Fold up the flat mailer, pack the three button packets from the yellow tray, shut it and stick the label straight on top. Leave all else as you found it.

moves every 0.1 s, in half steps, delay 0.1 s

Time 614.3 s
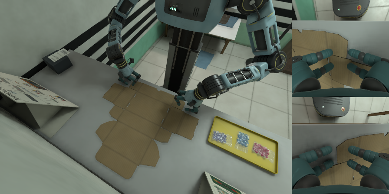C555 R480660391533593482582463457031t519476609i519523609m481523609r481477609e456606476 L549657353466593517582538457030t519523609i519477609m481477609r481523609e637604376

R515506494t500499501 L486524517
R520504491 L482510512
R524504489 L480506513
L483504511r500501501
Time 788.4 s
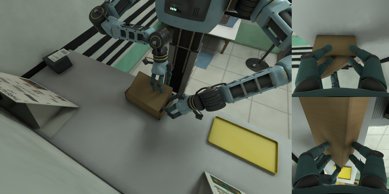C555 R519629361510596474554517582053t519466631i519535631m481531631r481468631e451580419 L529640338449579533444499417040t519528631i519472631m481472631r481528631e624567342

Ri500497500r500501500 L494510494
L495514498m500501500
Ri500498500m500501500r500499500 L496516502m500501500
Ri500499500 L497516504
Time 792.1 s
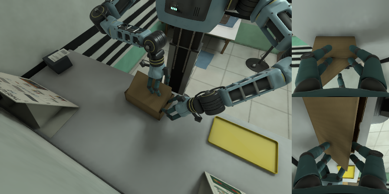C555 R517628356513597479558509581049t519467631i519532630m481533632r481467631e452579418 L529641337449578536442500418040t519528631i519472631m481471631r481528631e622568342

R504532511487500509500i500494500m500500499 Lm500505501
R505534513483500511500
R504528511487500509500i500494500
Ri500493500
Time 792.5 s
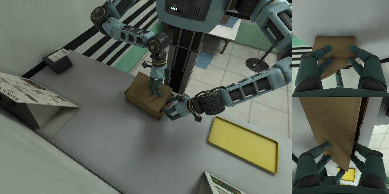C555 R518632358507596471557520580051t518466631i519534631m481534631r481467631e452581419 L529641337449578536442500418040t519528631i519472631m481472631r481529631e622568342

hold
Lr500496499
Lm500505500
hold
Rt500502500 L495514503
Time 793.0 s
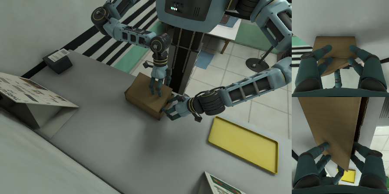C555 R518633359505595470557522579052t518466631i519534631m481534631r481467631e452581419 L529641338449578536442500419040t519528631i519472631m481472631r481527631e622568342

R496504500t500503501i500492499 Lr500498500
R496500502497500499500
R502496508496500502500 Lr500499500
R511494519495500503500t501503500
R518490529495500503500
R523488538495500503500t501505500i500492499 Lr500500501
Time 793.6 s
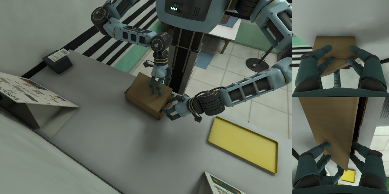C555 R518632359504595468557524579052t518465632i519533631m481533631r481467631e452581419 L529641337449578536442500419040t519528631i519472631m481472631r481527630e622568342

R522492536501500497500
R520502532511500492500t500506499i500501500
R516516525523500483500i500505500 Lr500501501
R510526518533500477500i500506500
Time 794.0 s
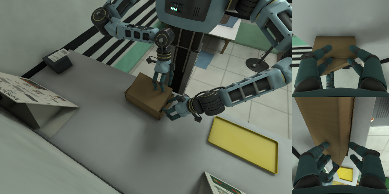C555 R522631365505595468557523579045t519466632i519527631m481533631r481467631e452582419 L529641337449578536442500419040t519528631i519472631m481472631r481526631e622568342

R506532511534500475500t499505499 Lr500502501
R502534508531500477500
R500530504522500481500
R499530503514500488500t500502500 Lr500503501
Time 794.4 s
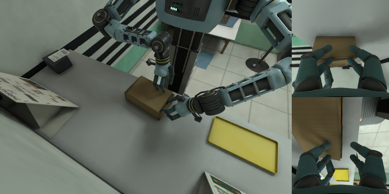C555 R524635367516597485558503581047t518469631i519532631m481533631r481467631e453585420 L529641337449578536442500418040t519528631i519472631m481472631r481526631e622568342

R499522503t500501500
hold
R498500501500500500500t500499500 L498500501500500500500r500504501
Rt500499501 Lm500505501
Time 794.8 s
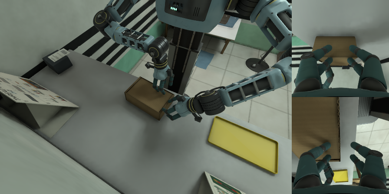C555 R524638367519597488558498581047t518470630i519532631m481533631r481467631e453585421 L529641337449578536442500418040t519528631i519472631m481472631r481527631e622568342

hold
Rt501498501
Rt501497501
Rt501496501 Lr500501500
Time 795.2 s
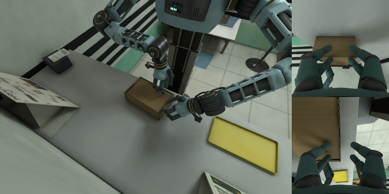C555 R524638367519597488559498581046t518470631i519532631m481533631r481467631e453585420 L529641337449578537442500419040t519528631i519472631m481473632r481529632e622568342

Rt500496501 Lm500502499r500499499
R499506503 L495508503
R499510503501498497500t500496500 L493514504496498497500m500501499
R499512503503498496500 L493516504m500501499r500499500
Lm500501500
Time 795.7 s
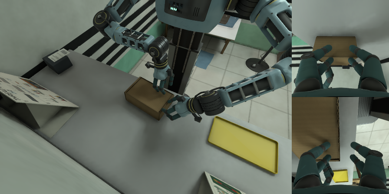C555 R524638367519597488558498581048t519468631i519532631m481533631r481467631e453585420 L528641337449578536442500419040t519528631i519472631m481474631r481529631e622568342

Rt500497501 Lm500500501
R497510499 Lm500500501
Rt499497501 Lm500499501
L495514503
Lr500499501
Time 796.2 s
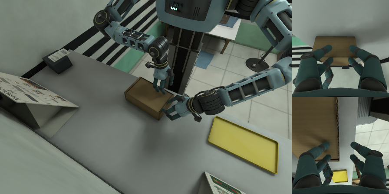C555 R524638367519597489558498581049t518467631i519532631m481533631r481467631e453585420 L528642337449578536442500418040t519528631i519472631m481473630r481528631e622569342

R499502498e499498503 L495506503m500499501e495494498
R499488498e499482503 L496492505e495480498
R499468498e499464503 L496472505m500499502e495462498
R498446501t500498501e499448503 L496448505e497446499
R500428504t500502500e498438501 L498428505e500436500
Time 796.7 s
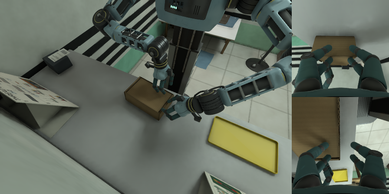C555 R524636366520597490558496581052t518464632i519532631m481533631r481467631e453583420 L528640337450579536442500418040t519528631i519472631m481472632r481528632e622567342

R501428506e498436501 L501428506m500500499e500434500
R500434504e500436500 L502432504m500500499r500501499e497438499
R499446503e501440502 L501446502e493442499
R498464501e501454502 L500464500e493458499
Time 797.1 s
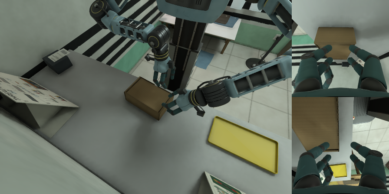C555 R524625367521597490558496582050t518466631i519532631m481533631r481467631e453574421 L528629338450579535443500418040t519528631i519472631m481472631r481528631e622557342

hold
hold
hold
hold
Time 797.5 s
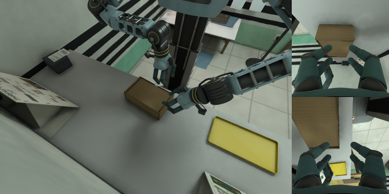C555 R524621367521597490558496582050t518466631i519532631m481533631r481467631e453568421 L528626337450579535443500418040t519528631i519472631m481472631r481528631e622551342

hold
R477498512491494505500t500505499i500495500m500495500r500505500 L500498500493500492500t500496500i500505500m500505500r500496500
R452498524480486509500 L502496499487500484500
R413498541466476516500t500505499r500505500 L501494497479500475500t500496500i500505500m500505500r500496500
R378498557453466523500t500504500i500497500m500495500r500504500 L501492497477500469500t500496500i500505500m500505500r500496500
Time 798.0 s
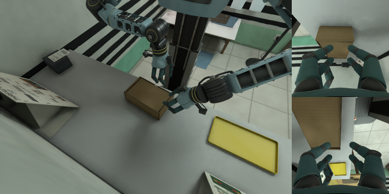C555 R520621368519597485555502584042t518470631i519529631m481530631r481470631e451568423 L528626337453582532443499418033t519525631i519476631m481476631r481526631e621550341

R353496569445460528500i500496500m500495500r500505500 L502490495472500465500t500496500i500505500m500505500r500496500
R339496576439454531500i500498500m500497500r500502500 L503490494471500463500t500496500i500505500m500505500r500496500
R334494579436452533500t500503499i500495499m500496499r500505499 L504490491471500463500t500496500i500505500m500505500r500496500
R330494581434452534500t501500500i500500501m500500501r500499500 L505492493471500463500t500496500i500505500m500505500r500496500
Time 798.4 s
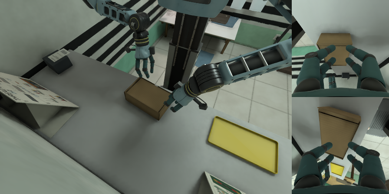C555 R494621378511589457530538587035t518474631i519525630m481525631r481475631e433559454 L529625335471594518442498418021t519519631i519482631m481482631r481521631e615543339

R331496583437456534500m500501500r500499500 L507492492471500463500t500496500i500505500m500505500r500496500
R333498586441464534500t500499501i500502501 L506492490472500465500t500496500i500505500m500505500r500496500
R353500585450474529500i500501500m500501500 L506494490475500470500t500496500i500505500m500505500r500496500
R371502581459486525500 L504494491479500475500t500496500i500505500m500505500r500496500
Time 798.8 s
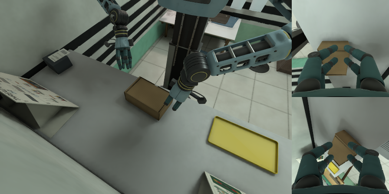C555 R471620388508575434507566575036t519474631i519526631m481526631r481474631e432547480 L530624334487599506442497419012t519515631i519487631m481487631r481517631e609540337

R390506578469494519500 L505496493484500479500t500496500i500505500m500505500r500496500
R403512578475502513500 Lt500496500i500505500m500505500r500496500
R410516578481508511500 L504498498493500492500t500496500i500505500m500505500r500496500
R416516580482514510500 Lt500496500m500504500r500499500
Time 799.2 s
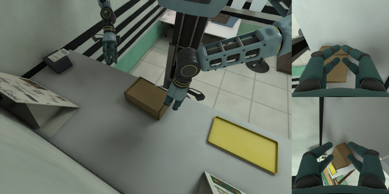C555 R451621401502561421498579561036t518474631i519526631m481526631r481474631e440535500 L530624332498600498441497419000t519510631i519493631m481493631r481512631e602538337

R426518574485518506500 Lt500496500r500502500
R435518569489520504500 Lt500496500
R442518561489520501500 Lt500498499i500505498m500504498r500496499
R445514557491520500500e528506530 Lt500497498i500507497m500506497r500493498e499500503
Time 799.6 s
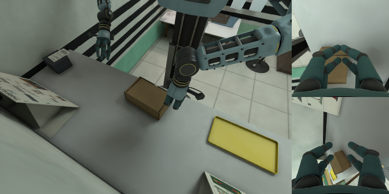C555 R441623410494556417500583556036t518474631i519526631m481526631r481474631e446536507 L531623333499600497441497419000t519507631i519494632m481495631r481513631e602538337

R441514559489520501500e514496517 Lm500505498
R421516577486528503500e501486502 Lt500497499r500495499e497500499
R400522600482536505500e481476478
R380526615481542506500e466482462 Lr500496499e497498499
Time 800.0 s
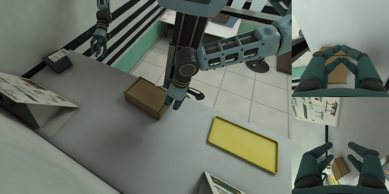C555 R430626420483551416507586550036t518474631i519526631m481526631r481474631e448536510 L531623332499600497441497419000t519508631i519495631m481497630r481510630e602538337

R371528623481546506500e459494450 Le497498499
R367528624479546507500e455510442 Lt500498499e497500499
R366528623479548507500e456528444
R370528616480546509500e462544443
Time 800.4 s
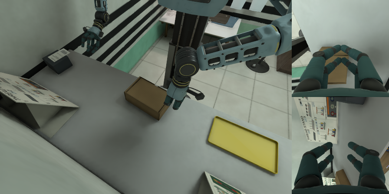C555 R410630439463541417515591539036t518474631i519526631m481526631r481474631e443534504 L530623332499600497441497419000t519508631i519495631m481497631r481510631e601537337

R374528603481542508500
R384528579486532508500 Li500505498
R393528554489524506500
R406528528
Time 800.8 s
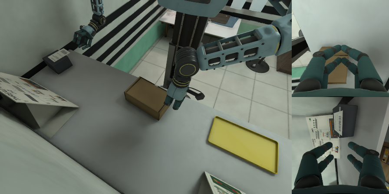C555 R388635455445532423519595526036t518474631i519526631m481526631r481474631e437544493 L530623332499600497441497419000t519508631i519495631m481497631r481510631e602538337

R423526510e495552466
R451518502
R475510500
hold
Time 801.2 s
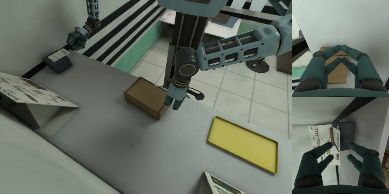C555 R379639456443531424519595524036t518474631i519526631m481526631r481474631e436550489 L530624332499600497441497419000t519508631i519495631m481497631r481510631e602538337

Lt500498499
R500498500
Li500504498
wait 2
R504498500 L505500502t500498499r500497499
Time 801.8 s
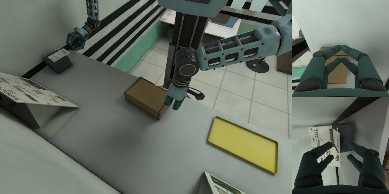C555 R378639456442531425519595524036t518474631i519526631m481526631r481474631e436551489 L530623332499600497441497419000t519508631i519495631m481497631r481510631e602538337

R507496501
Lm500503499
L504500500i500504498m500503498
hold
hold
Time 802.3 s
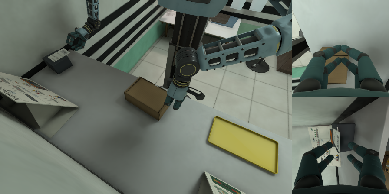C555 R378639456442530425519595524036t518474631i519526631m481526631r481474631e436550489 L531624332499600497441497419000t519508631i519495631m481497631r481510631e602538337

R494500489t500505500i500495500m500495500r500504500
R485502481
R477506469t500505500i500495500r500504500
R471506468t500505500i500495500m500495500r500504500
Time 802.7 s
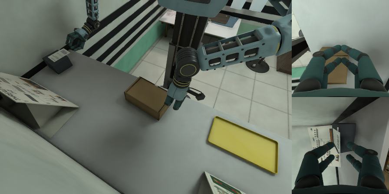C555 R377639454442530425519595524028t518478631i519522631m481523631r481477631e436551489 L531624332499600497441497419000t519508631i519495631m481497630r481510631e602538337

R472506465t500505500i500495500m500495500r500504500
R472506470t500505500i500495500r500504500 Lt500499499
R480504477t500505500i500495500m500495500r500504500
Rt500505500i500495500m500495500r500504500
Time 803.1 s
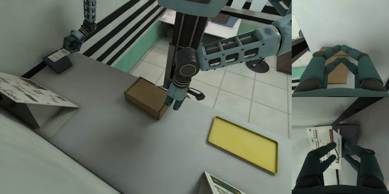C555 R372640449442530424519595524017t518484631i519517631m481518631r481481631e436554486 L531624332499600497441497419000t519509631i519495631m481497630r481510631e602538337

Rt500505500i500495500r500504500 Lt500498499
Rt500505500i500495500m500495500r500504500 Li500503498
Rt500505500i500495500m500495500r500504500
Rt500505500i500495500r500504500
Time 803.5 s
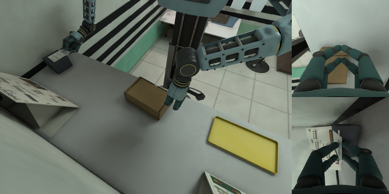C555 R371641448442530425519595524005t518490631i519511631m481512631r481486631e436555485 L531624332499600497441497419000t519509630i519496630m481497630r481510631e602538337

Rt500505500i500495500m500495500r500504500 Lm500504499
R503496501i500495500m500495500r500504500
R502488499t500500499r500504500
R501476497t500503499i500497499m500499500r500501500
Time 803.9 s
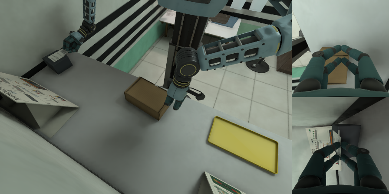C555 R371641448442531425519595524000t518493632i519508632m481507631r481490631e436555485 L531624332499600497441497419000t519509630i519495630m481497631r481510631e602538337

R499466498t500507497i500493496m500495497r500505498
R499458498t500511496i500489494m500491495r500509496
R501448502t500510495i500487493m500489494r500511495
R504438503500500500500r500509496
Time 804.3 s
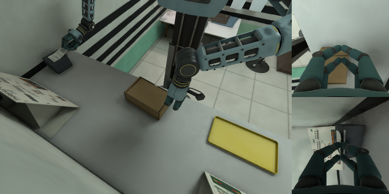C555 R370636447442531425519595524000t518495631i519507631m481506630r481493630e435551487 L531624332499600497441497419000t519509630i519495630m481497631r481510631e602538337

R506434506i500487494
R507436505
R506452503
R505472502
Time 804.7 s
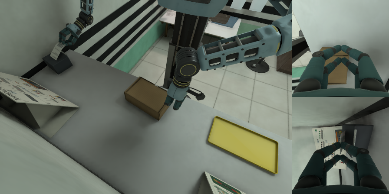C555 R371626448441531425519595524000t518495631i519507631m481505630r481493630e437540495 L531624332499600497441497419000t519509630i519495630m481497631r481510631e602538337

hold
hold
hold
hold
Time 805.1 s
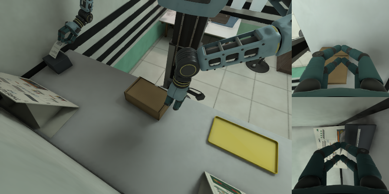C555 R371625448442531425519595524000t518495631i519507631m481505630r481493630e437539495 L531624332499600497441497419000t519509630i519495630m481497631r481510631e602538337

hold
R525496491
R549494478502500499500
R584492459
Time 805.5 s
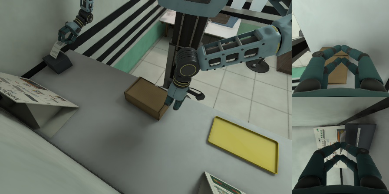C555 R373624447442531425519595524000t518495631i519507631m481505630r481493630e438538496 L531624332499600497441497419000t519509630i519495630m481497631r481510631e602538337

R615490444502498499500
R642488430502496499500e515476528
R657488421502496499500
R665486417501496497500
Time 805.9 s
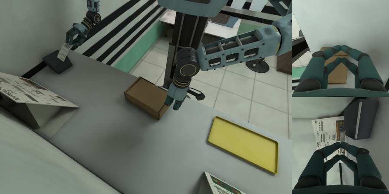C555 R389623439442532425520595526000t518495631i519507631m481505630r481493630e439534499 L531624332499600497441497419000t519509630i519495630m481497631r481510631e602538337

R668486415503496496500
R670486415
R670488415504496498500m500491496
R670488415
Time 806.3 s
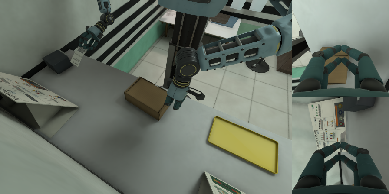C555 R414622426443534425521594527000t518495631i519507631m481505630r481493630e440533500 L531624332499600497441497419000t519509630i519495630m481497631r481510631e602538337

R669488417504496498500
R669488417
R667488418503496496500
R666490416
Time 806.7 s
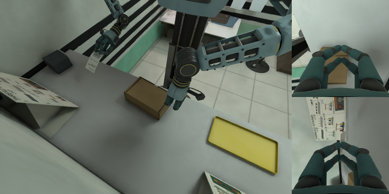C555 R443620412444536425521593529000t518495631i519507631m481505630r481493630e435545490 L531624332499600497441497419000t519509630i519495630m481497631r481510631e602538337

R664492416503498496500e496626375
R660496413504498498500e512632359
R654498411504498498500e532628353
R647502411504498498500e553620355
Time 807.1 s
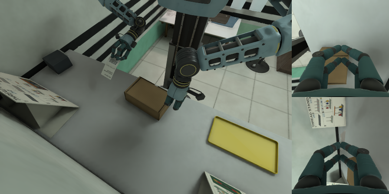C555 R467619398445538425522593530000t518495631i519507631m481505630r481493630e436565470 L531624332499600497441497419000t519509630i519495630m481497631r481510631e602538337

R642504409503498496500 L499500503
R639508408504498495500 L487504509
R636508408 L471508518i500504498
R635508409504498495500 L454512528
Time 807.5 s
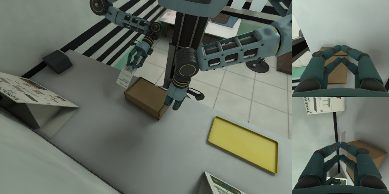C555 R488621384446540426523592532000t518495631i519507631m481505630r481493630e448581450 L529624333499600497441497419000t519509630i519495630m481497631r481510631e600538337

R631510410 L440514532
R618518424504498495500 L437516534i500504499m500503498
R598528442504500495500e591534437 L444514531
R569536467504500495500 L461510524e458506507
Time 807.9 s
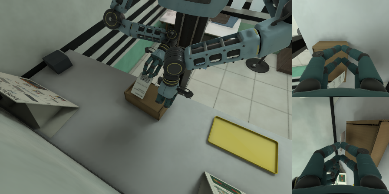C555 R505623372447542426524591534000t518495631i519507631m481505630r481493630e461589439 L521626337499600497441497419000t519509630i519495630m481497631r481510631e593540337

R542544489506498494500
R521544500510498493500
R510542506513498491500
R505536504517500486500
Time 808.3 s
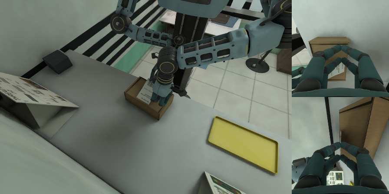C555 R512630369448547428527588538000t518495631i519507631m481505630r481493630e470593435 L518627339499600497441497419000t519509630i519496631m481497630r481510631e588541338

R501530502521500484500
R500520500517500486500
hold
hold
